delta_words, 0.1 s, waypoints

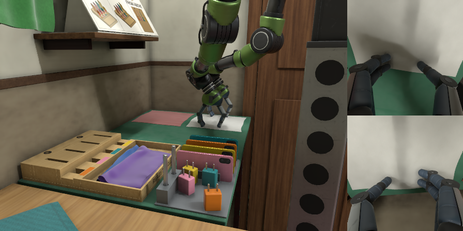R 231 333 1332, -1 100 0, -95 -1 32, 55, tips 0 -38 145, 12 36 147, -12 34 147. L 167 333 1149, 0 100 0, 95 0 -32, 56, tips 0 34 146, 12 -38 147, -12 -39 147. Base. Camera 350, 0 25 97, 100 1 0

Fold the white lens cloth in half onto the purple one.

R right 2 down 2 near 1 tipaway 0 close 2t500500500i500500500m500496500 L down 2 tipaway 0 close 38t500474491i500521496m500521496 B500500500
